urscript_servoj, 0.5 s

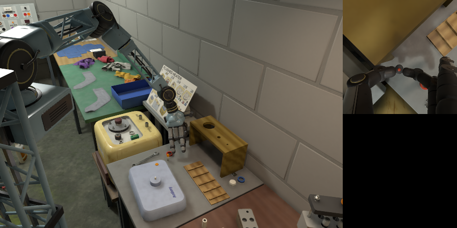R joints 0 84 -40 89 54 19 127, 630 -464 50, -8 -37 -93, -99 9 4, 14, tips 0 -21 159, 30 108 170, 0 16 161, -30 101 174. Torso joints 823. Camera -456 -644 878, 83 19 -52, 23 -97 0
servoj([-0.0086, 1.4665, -0.6927, 1.5525, 0.9410, 0.3301, 2.2132])
rq_move(231)
set_thumb([0.000, -0.021, 0.159])
set_index([0.030, 0.108, 0.170])
set_middle([0.000, 0.016, 0.161])
set_ring([-0.030, 0.101, 0.174])
set_torso([0.823])

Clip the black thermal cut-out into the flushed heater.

servoj([-0.0168, 1.4570, -0.6939, 1.5661, 0.9411, 0.3298, 2.2138])
rq_move(255)
set_thumb([0.000, -0.006, 0.149])
set_index([0.030, 0.109, 0.170])
set_middle([0.000, -0.007, 0.145])
set_ring([-0.030, 0.099, 0.175])
